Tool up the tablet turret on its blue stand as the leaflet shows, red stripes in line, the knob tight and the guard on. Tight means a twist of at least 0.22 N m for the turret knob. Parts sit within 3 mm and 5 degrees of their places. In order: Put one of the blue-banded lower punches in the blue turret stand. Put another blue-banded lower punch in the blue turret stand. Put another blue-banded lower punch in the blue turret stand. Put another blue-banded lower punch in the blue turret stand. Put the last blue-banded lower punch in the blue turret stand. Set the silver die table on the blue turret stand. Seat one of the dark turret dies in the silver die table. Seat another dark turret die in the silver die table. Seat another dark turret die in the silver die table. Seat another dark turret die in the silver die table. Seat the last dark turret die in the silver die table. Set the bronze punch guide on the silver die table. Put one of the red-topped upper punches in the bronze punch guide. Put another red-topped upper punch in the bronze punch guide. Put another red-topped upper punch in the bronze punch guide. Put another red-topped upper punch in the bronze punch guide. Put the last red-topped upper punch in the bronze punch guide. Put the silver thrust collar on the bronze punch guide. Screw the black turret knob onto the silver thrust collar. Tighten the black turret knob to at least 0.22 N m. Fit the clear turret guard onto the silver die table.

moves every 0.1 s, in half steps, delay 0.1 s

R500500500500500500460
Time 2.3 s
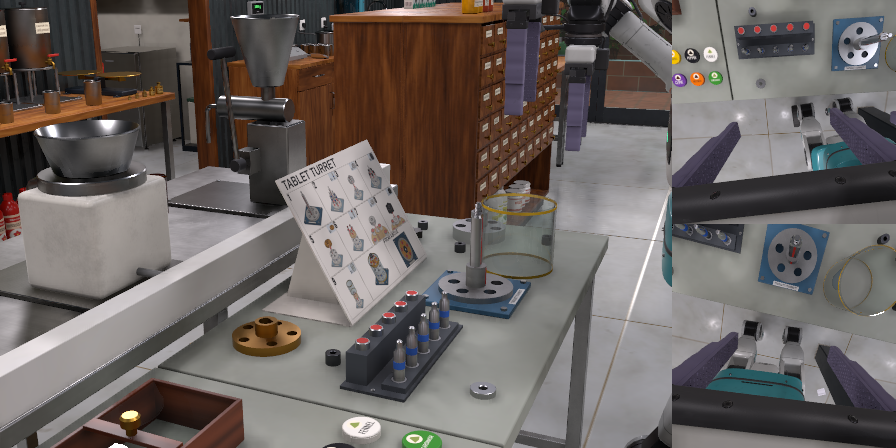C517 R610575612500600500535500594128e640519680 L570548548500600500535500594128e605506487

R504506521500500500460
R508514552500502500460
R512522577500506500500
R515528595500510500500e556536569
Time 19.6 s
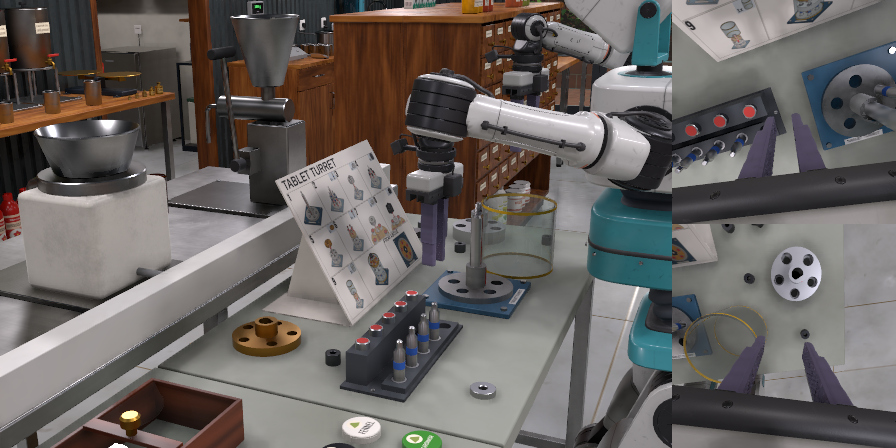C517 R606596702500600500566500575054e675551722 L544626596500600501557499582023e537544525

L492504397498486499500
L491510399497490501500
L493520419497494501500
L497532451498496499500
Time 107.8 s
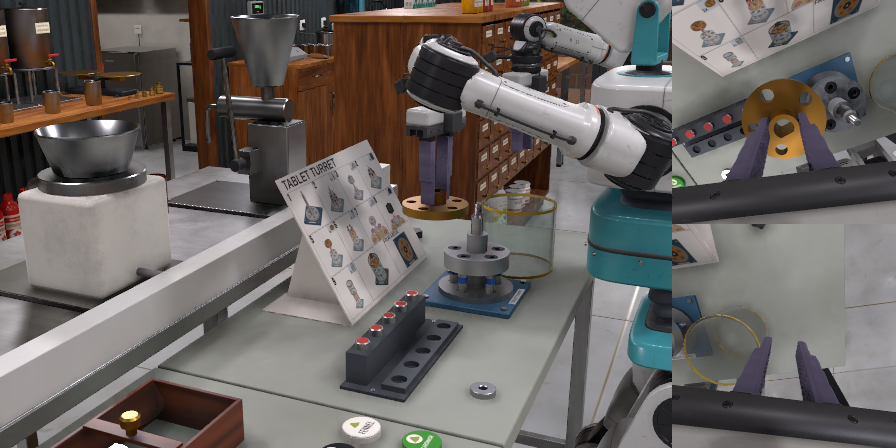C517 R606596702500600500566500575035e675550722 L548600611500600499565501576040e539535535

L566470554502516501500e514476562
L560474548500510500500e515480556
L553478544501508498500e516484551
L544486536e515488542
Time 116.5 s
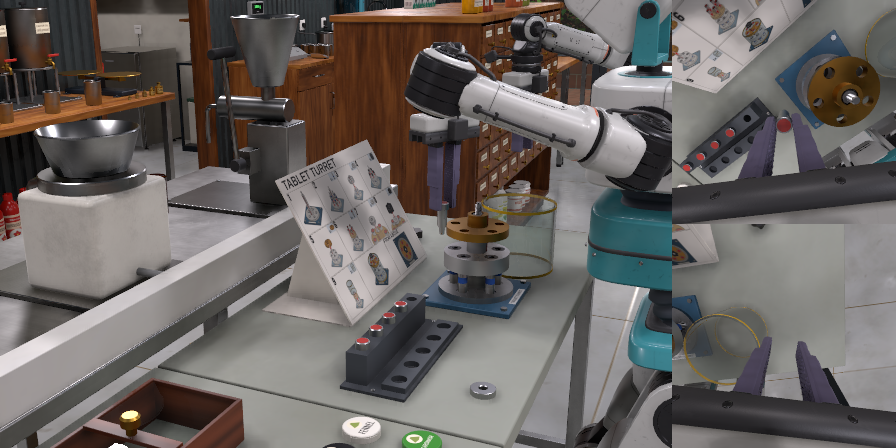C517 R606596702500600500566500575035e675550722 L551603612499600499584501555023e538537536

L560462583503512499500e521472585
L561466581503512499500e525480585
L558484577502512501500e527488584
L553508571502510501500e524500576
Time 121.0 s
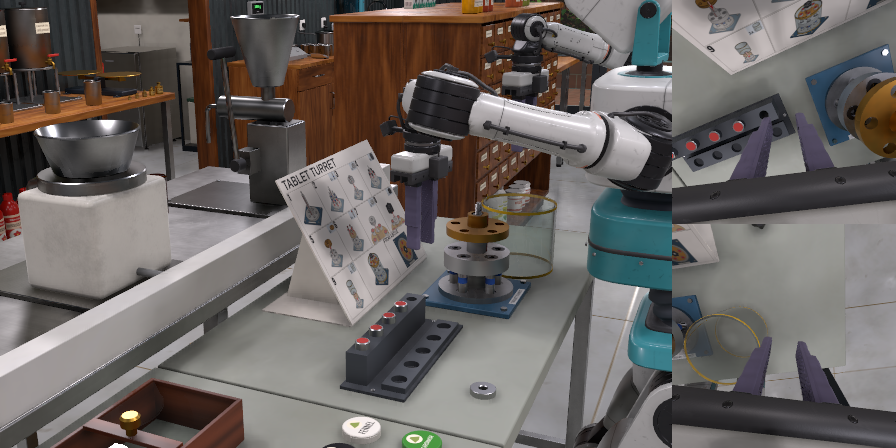C517 R606596702500600500566500575035e675550722 L537619596500600501562499579034e538543524

L459540412499478502500e521522422
L463550422500482500500
L474558447498488499500
L486564473497494501500
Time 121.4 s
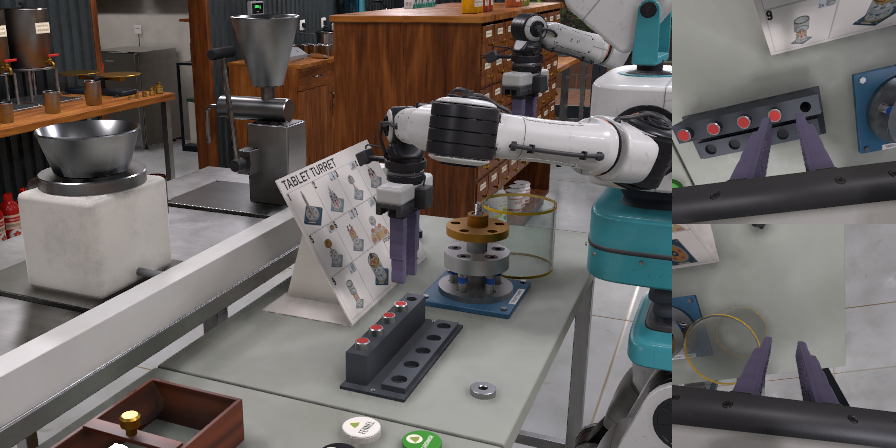C517 R606596702500600500566500575035e675550722 L529628579500600501549499587034e542549506

L495556490
L499542497
L500522500
hold
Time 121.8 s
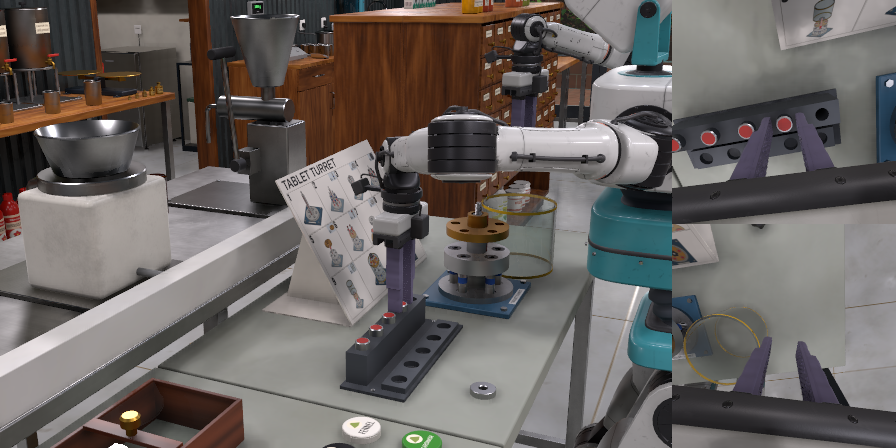C517 R606596702500600500566500575035e675550722 L528640577500600500547500588034e542554505

hold
L500500500500500500466
hold
hold
hold
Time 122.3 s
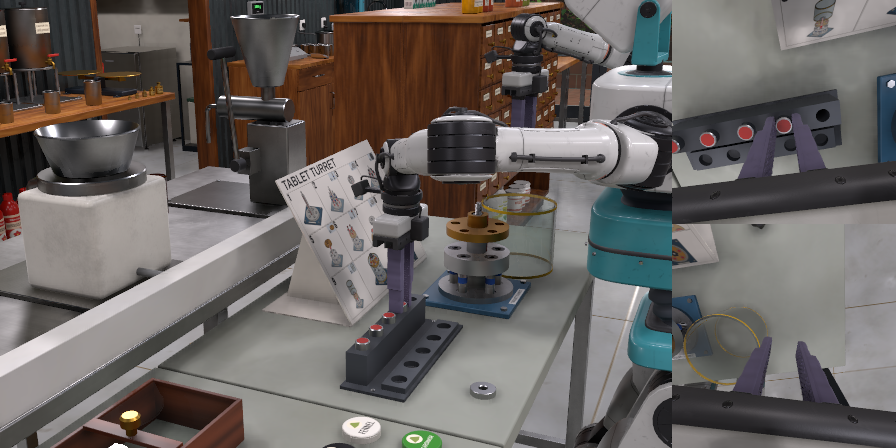C517 R606596702500600500566500575035e675550722 L528640577500600500547500588023e542554505

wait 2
L500478500
L502454501
L502436501e508470495
L506428506
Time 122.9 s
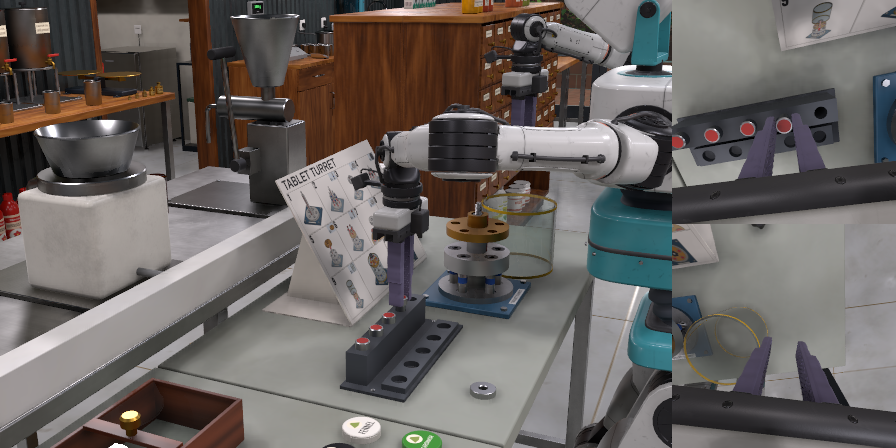C517 R606596702500600500566500575035e675550722 L528635577500600500547500588023e542553504

L524430526
L545436548
L561444562500498500500
L566450568e487460560
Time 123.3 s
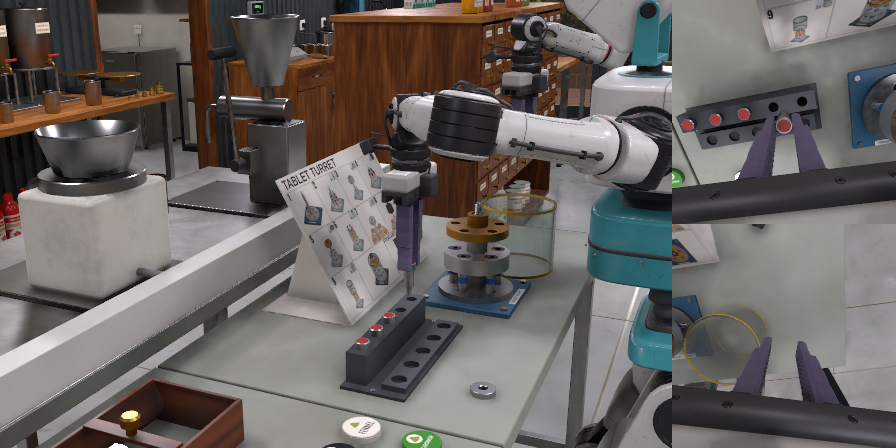C517 R606596702500600500566500575035e675550722 L533620582499600500547501588023e542546508

L568456569501496498500e490458567
L567456571e493460573
L569456572501498498500e498462576
L569456572501498498500e504462579
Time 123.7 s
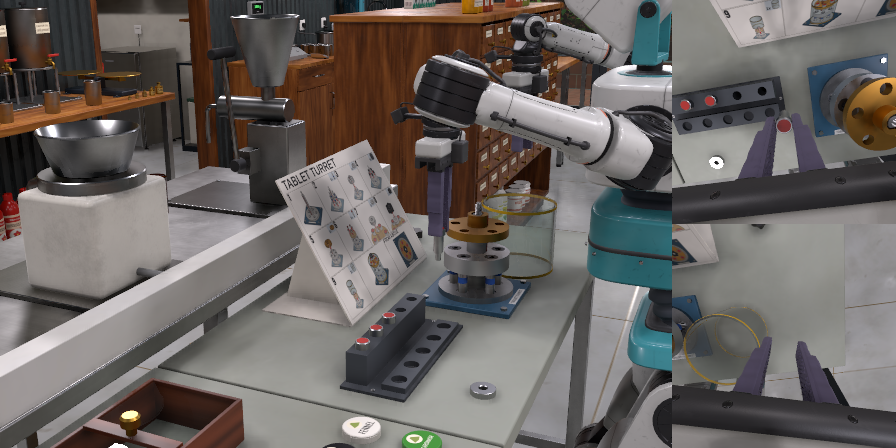C517 R606596702500600500566500575035e675550722 L548610597499600500545501589023e540537523

L567456571500496500500
L567456571502496501500
L569456572503498499500
L570462570501498498500
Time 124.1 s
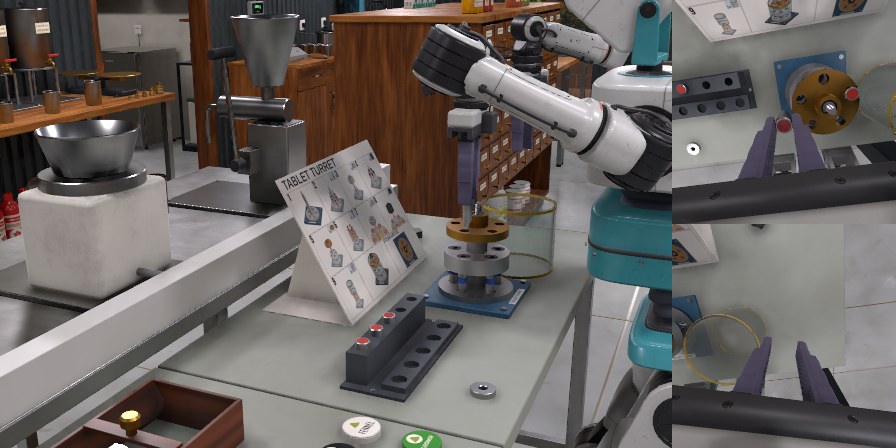C517 R606596702500600500566500575035e675550722 L563600613499600499543501590023e542528541

L566480568e530474579
L559504561503498499500
L538532542
L520548521
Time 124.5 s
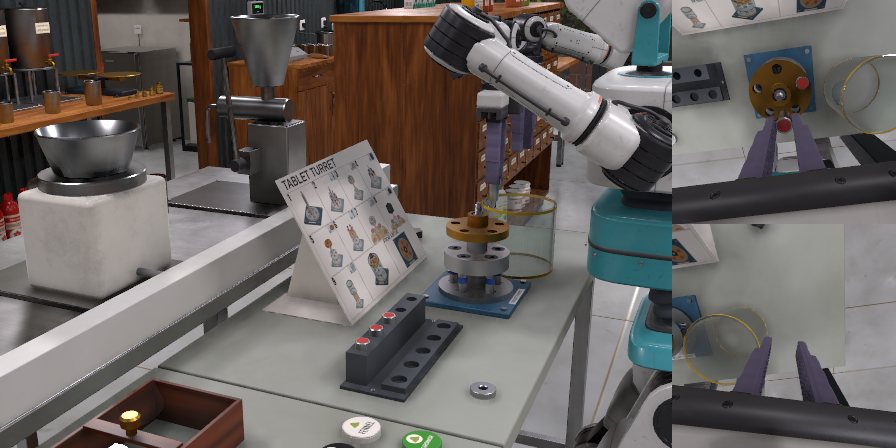C517 R606596702500600500566500575035e675550722 L578596627499600499542501591023e548523559

L506536506500500500500
hold
L500500500
hold
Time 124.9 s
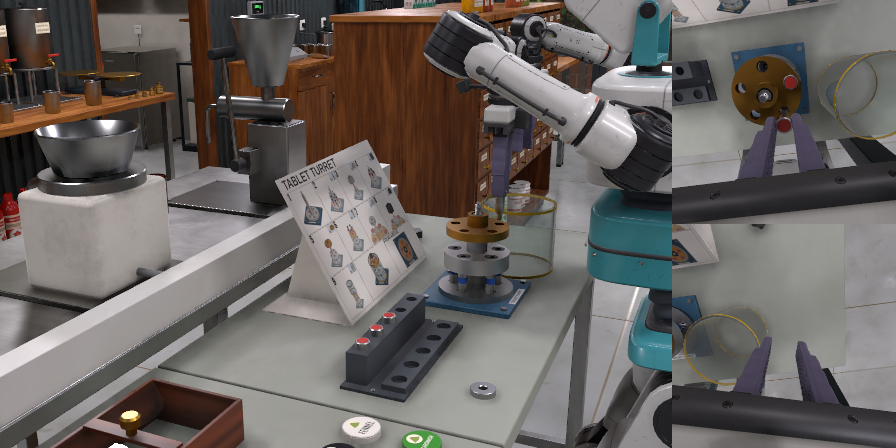C517 R606596702500600500566500575035e675550722 L580603630499600500541500591023e548526563

L500502500
L500512500
L500522500501500498500
L500526500
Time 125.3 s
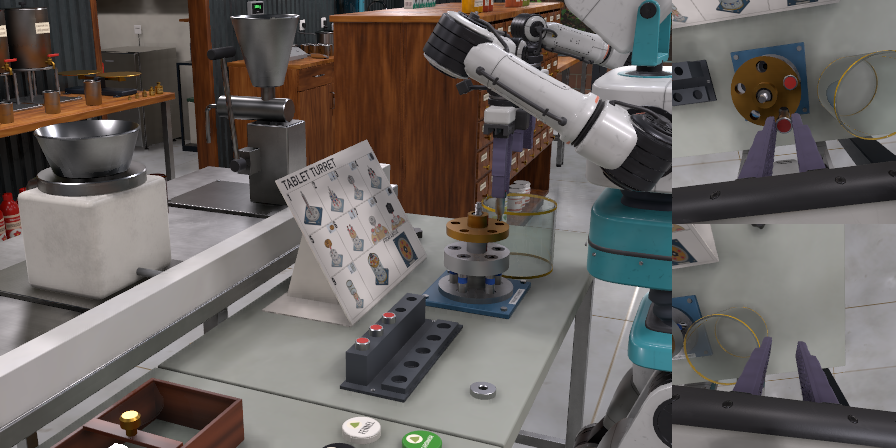C517 R606596702500600500566500575035e675550722 L580604630499600500541500591023e548526563

L498528499
L500534500
L501540498e498510508
L500538500
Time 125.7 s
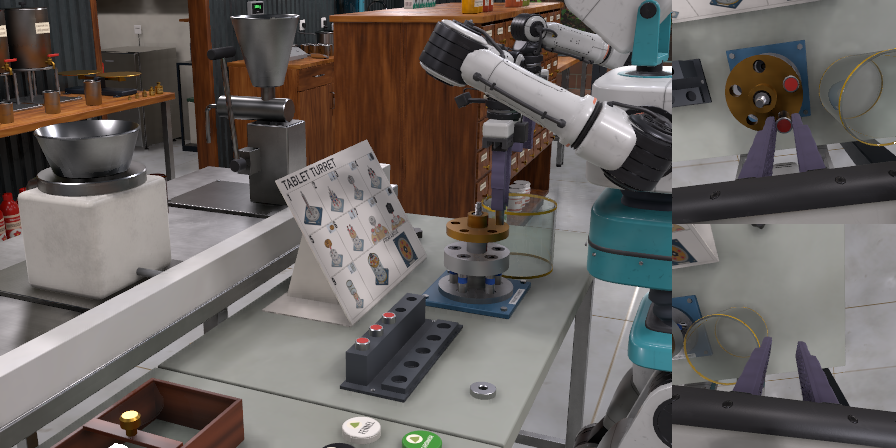C517 R606596702500600500566500575035e675550722 L580611630500600500541500591023e546530564

L500532500
L500518500
hold
hold
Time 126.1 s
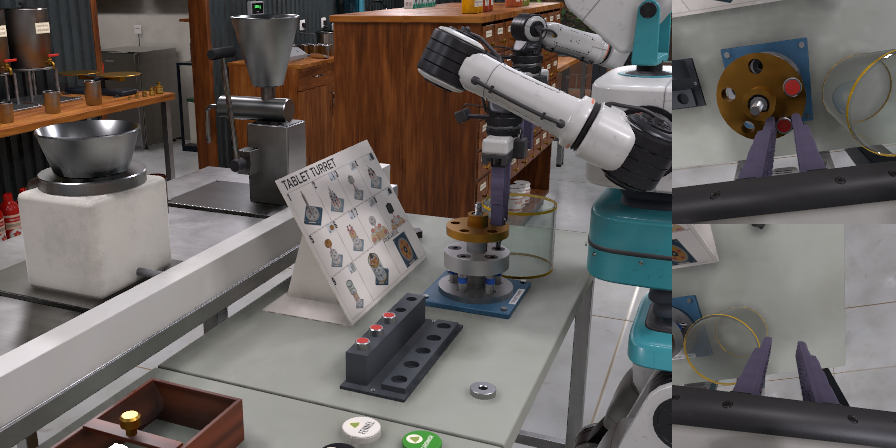C517 R606596702500600500566500575035e675550722 L580617630500600500541500591023e546532565

L500502500500500500511
hold
hold
hold
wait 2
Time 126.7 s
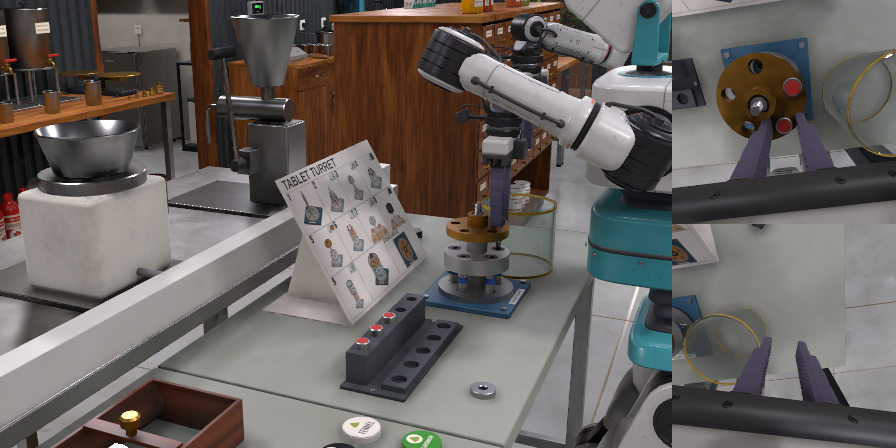C517 R606596702500600500566500575035e675550722 L580618630500600500541500591034e546532565

L500490500
L500470500
L496456488
L489452468
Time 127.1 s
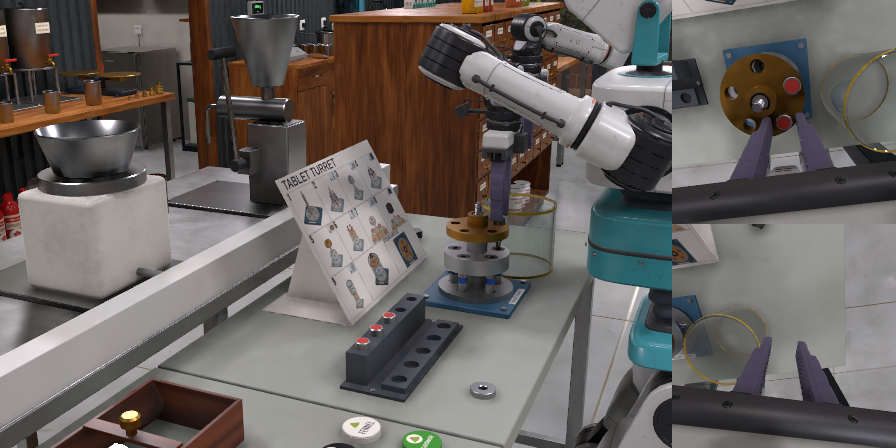C517 R606596702500600500566500575035e675550722 L580613630500600500541500591034e546531565

L484464453
L481486446
L477506442e487500441
L471516436e486506433
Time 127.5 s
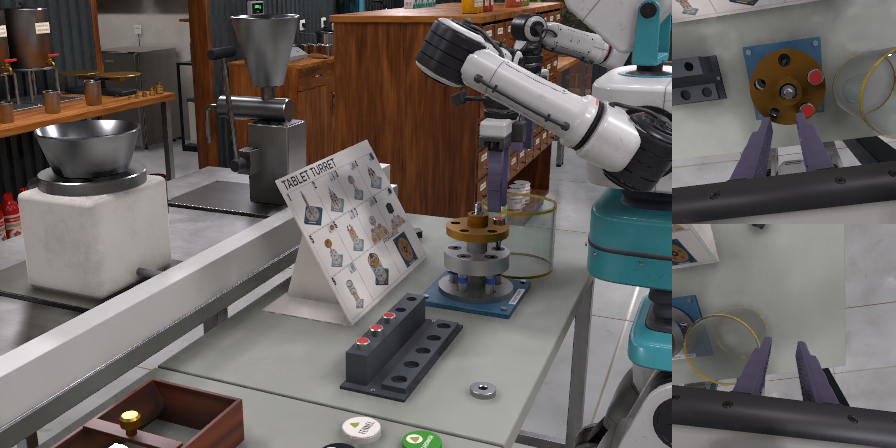C517 R606596702500600500566500575035e675550722 L576608619500600501541499591034e544528554

L461522430e484518425
L448526424e486526415
L436528424e491528406
L431528428
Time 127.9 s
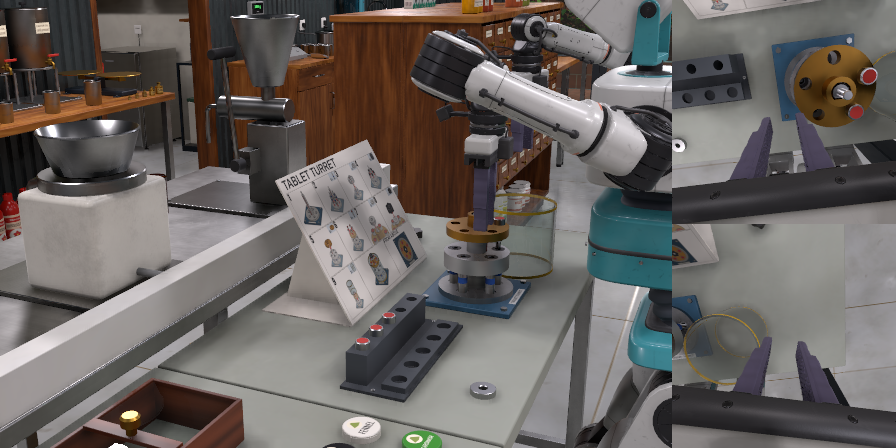C517 R606596702500600500566500575035e675550722 L566613604500600501541499591034e541531537

L427528430
L426530432
L425528434
L423528435e517528433
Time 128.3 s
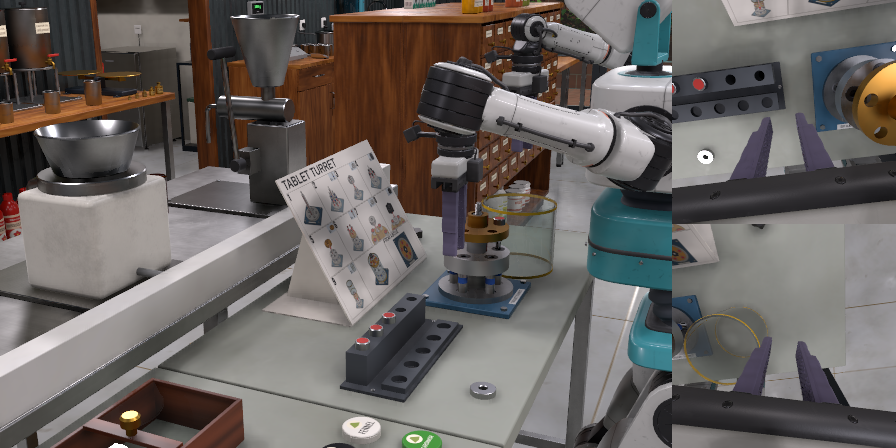C517 R606596702500600500566500575035e675550722 L550619589501600501541499591034e541540516

L423528435e520524440
L425528434
L425530434
L426536437
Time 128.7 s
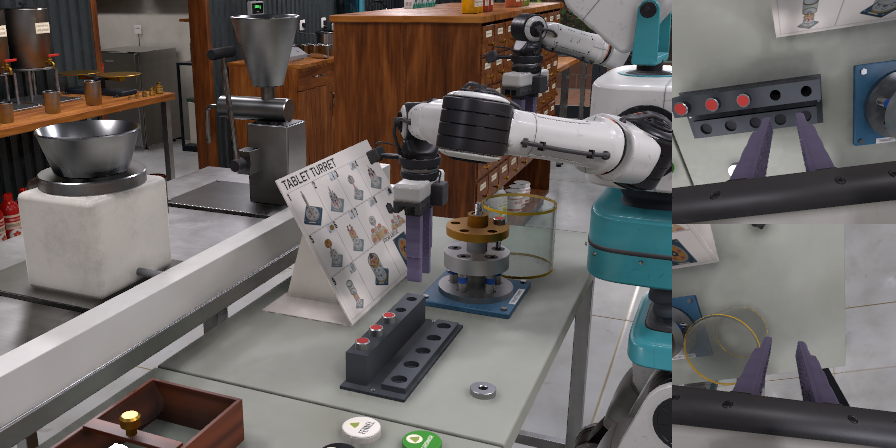C517 R606596702500600500566500575035e675550722 L534625574501600501541499591034e545546502

L440542448
L462546466
L482544484
L493542496
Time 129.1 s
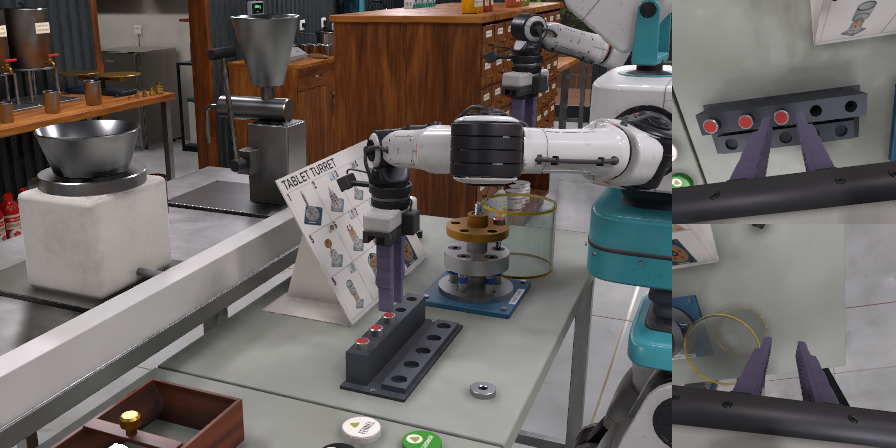C517 R606596702500600500566500575035e675550722 L523635564501600501541499591034e548552495

L497532501
hold
L502502501
Le500490504
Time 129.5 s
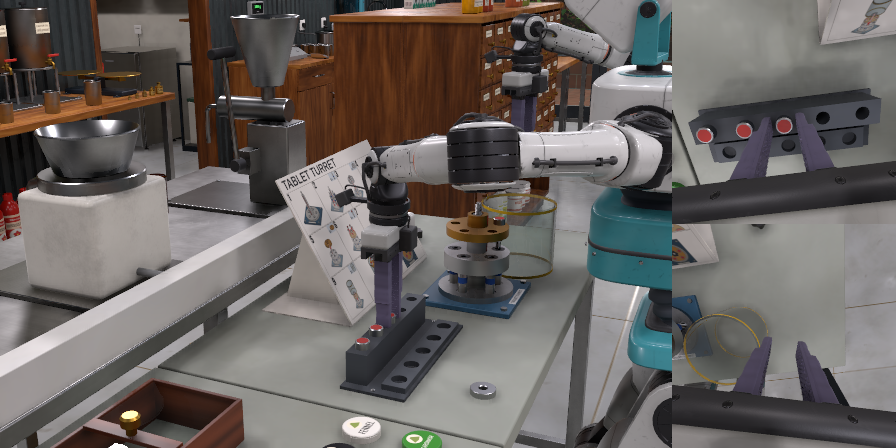C517 R606596702500600500566500575035e675550722 L522640564500600500541500591034e547555496

hold
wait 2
L498500499500500500466
hold
L500500500
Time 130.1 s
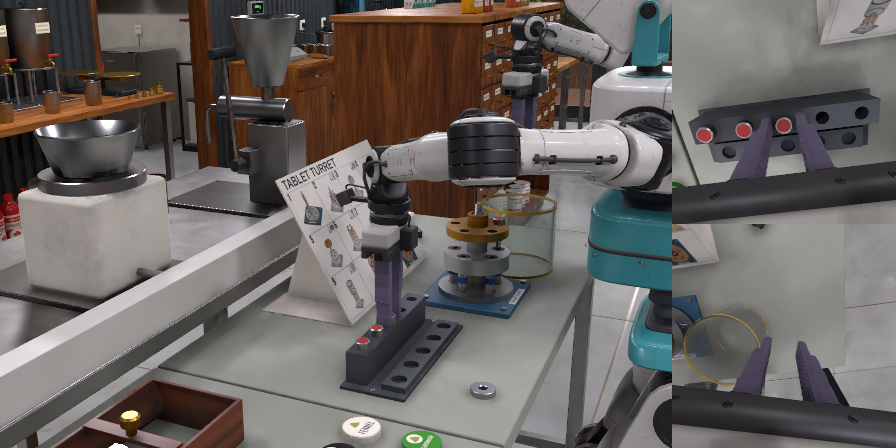C517 R606596702500600500566500575035e675551722 L522640564500600500541500591034e547553496

hold
hold
hold
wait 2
L500480500
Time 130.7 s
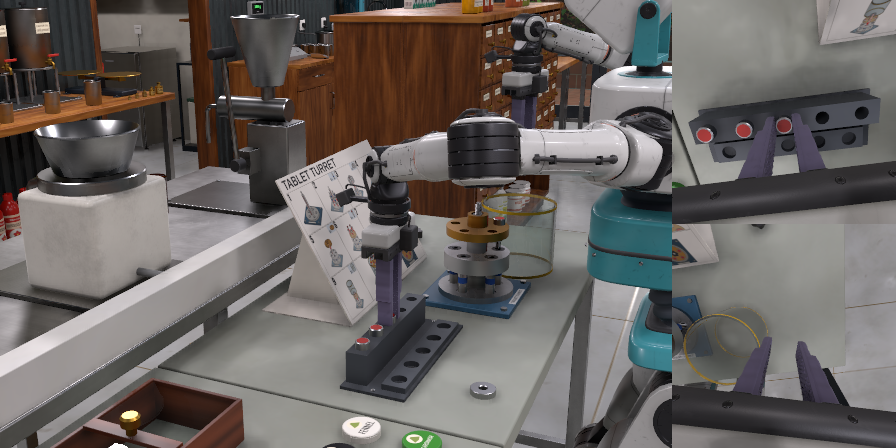C517 R606596702500600500566500575035e675551722 L522640564500600500541500591023e547553496

L500456500
L500438500
L501432505
L514436527
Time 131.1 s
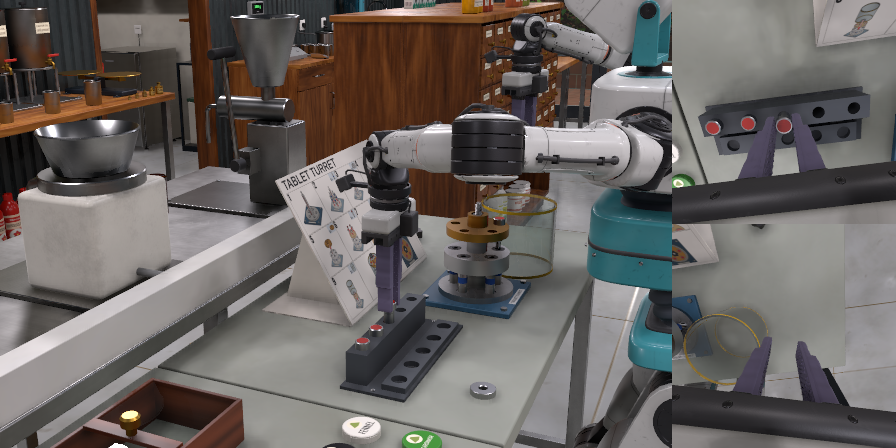C517 R606596702500600500566500575035e675551722 L522632564500600500541500591023e548551495

L529444553
L538456572
L542462581e473462568
L546466586e476458574
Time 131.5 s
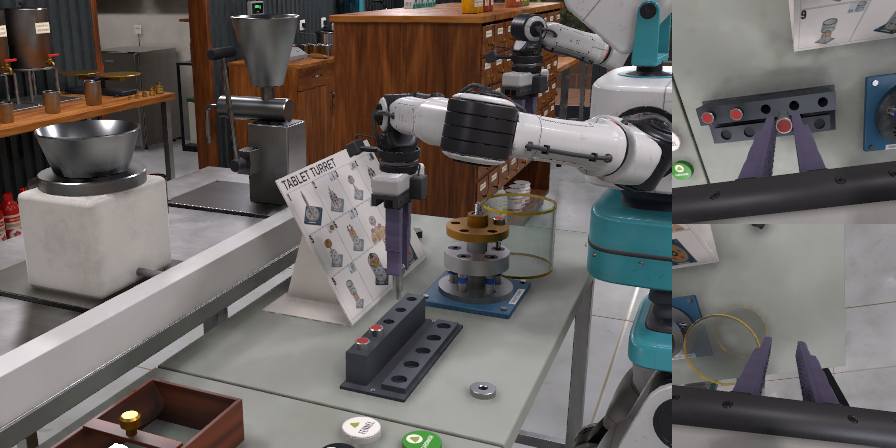C517 R606596702500600500566500575035e675551722 L528620574500600500541500591023e545546501

L546468586
L546470586
L545468588
L545468588
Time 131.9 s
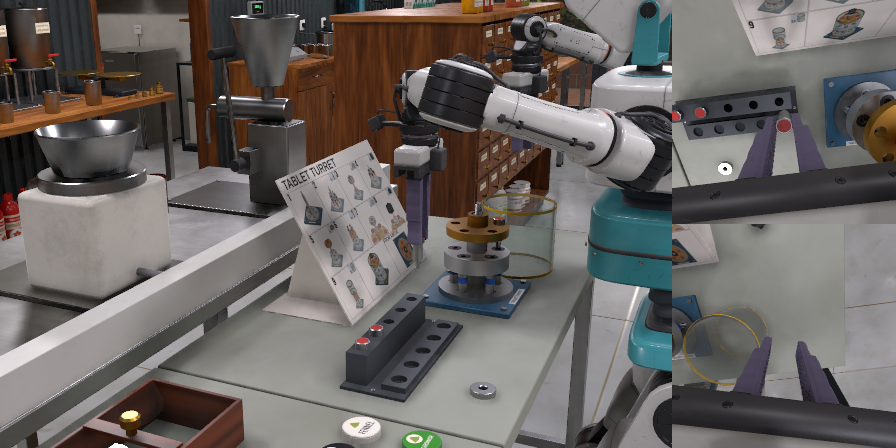C517 R606596702500600500566500575035e675550722 L538613593500600500541500591023e541538518

L546468586e499470586
L546468586e506470587
L545468588e511474586
L545474588e516480586
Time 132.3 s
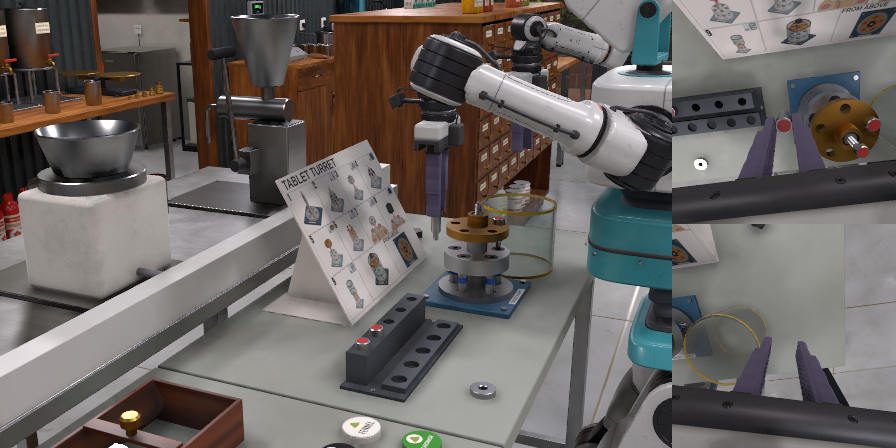C517 R606596702500600500566500575035e675550722 L548606612500600500541500591023e540532538

L545478583e519486584
L537494567e515494568
L525508548
L512510523
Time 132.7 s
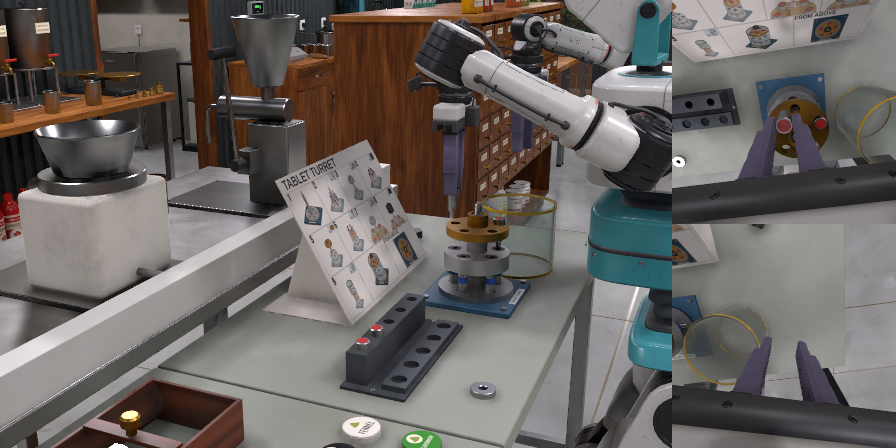C517 R606596702500600500566500575035e675550722 L558602630500600499541501591023e544529556

hold
hold
hold
hold
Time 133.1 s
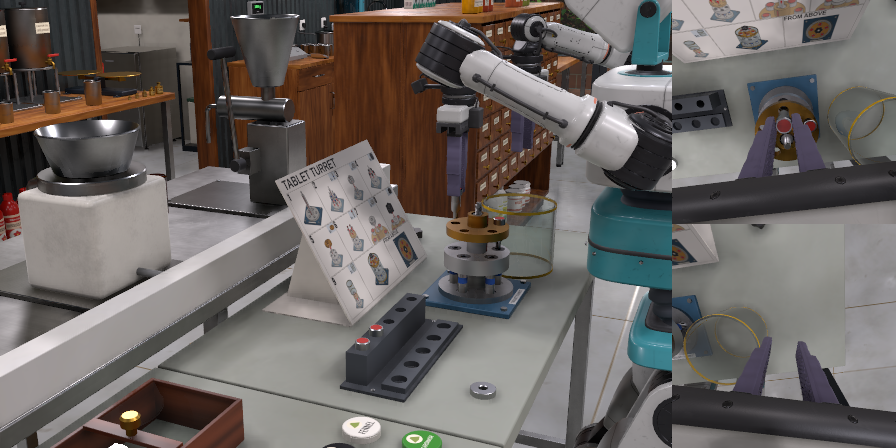C517 R606596702500600500566500575035e675550722 L559603633500600500541500591023e545529559

L499512502
L499524502498500499500
L500528500
L500528500
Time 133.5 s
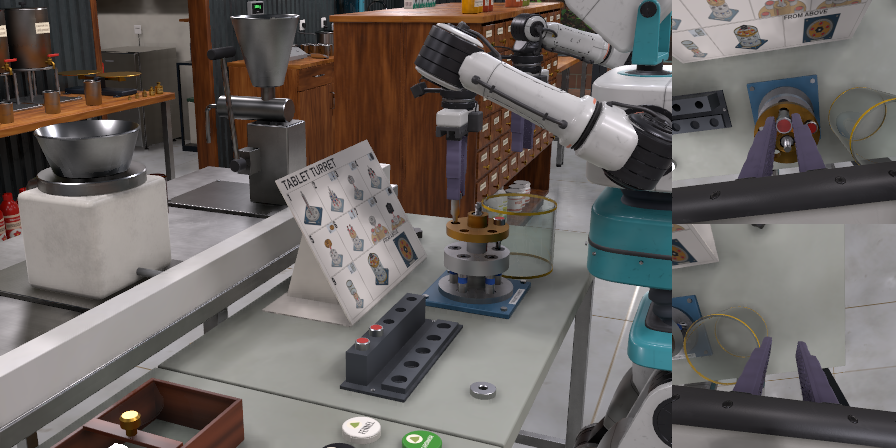C517 R606596702500600500566500575035e675550722 L559606633500600500541500591023e544531560

L501534498
L498538499
L500540500
L500534500
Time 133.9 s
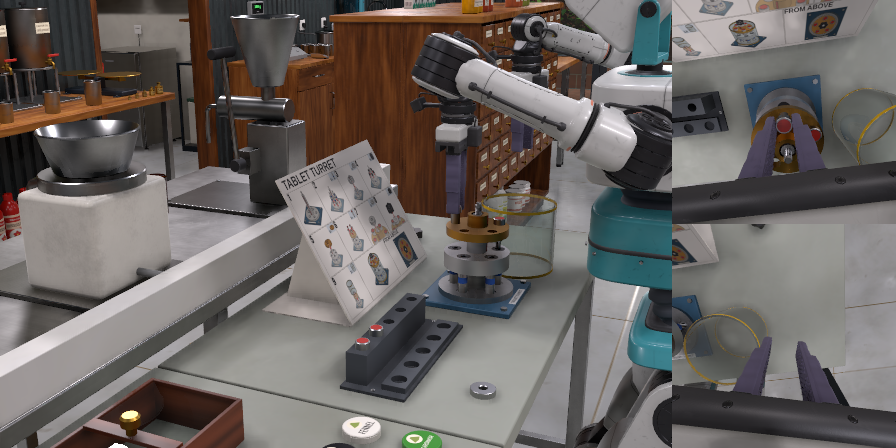C517 R606596702500600500566500575035e675550722 L559613633501600499541500591023e543534560

L500518500e501502503
hold
hold
hold
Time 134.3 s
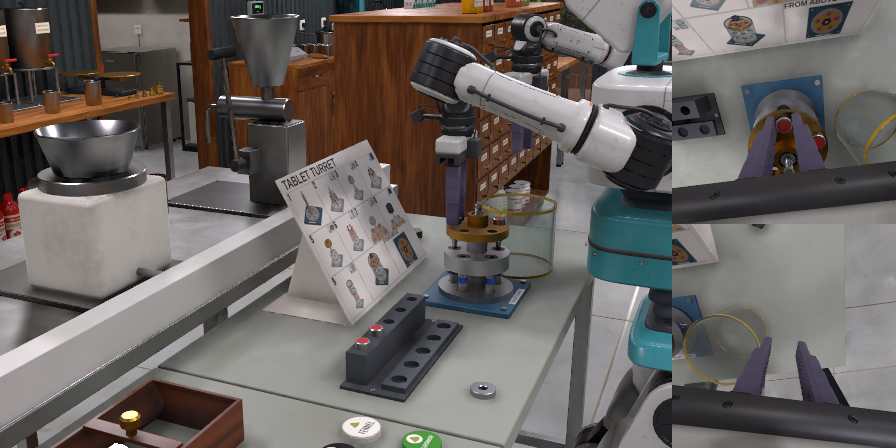C517 R606596702500600500566500575035e675550722 L559618633501600500541500591023e542535561

L500502500500500500511
hold
hold
hold
L500490500
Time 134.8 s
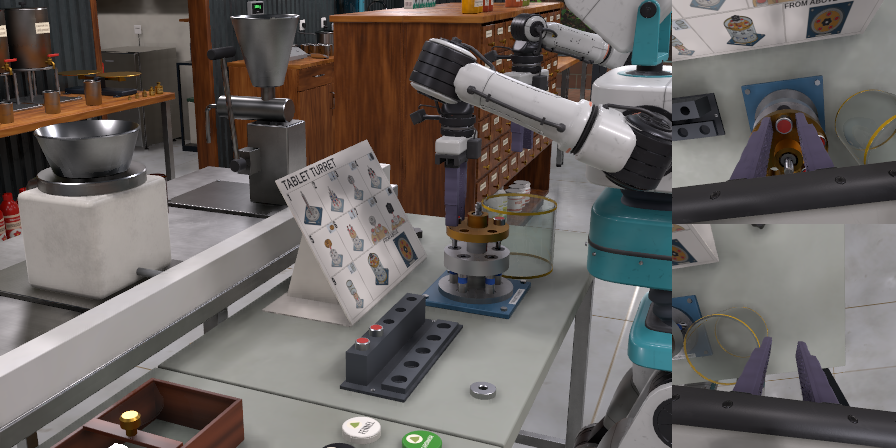C517 R606596702500600500566500575035e675550722 L559618633501600500541500591034e542536561

L498472499
L490466485
L477474456
L464492432
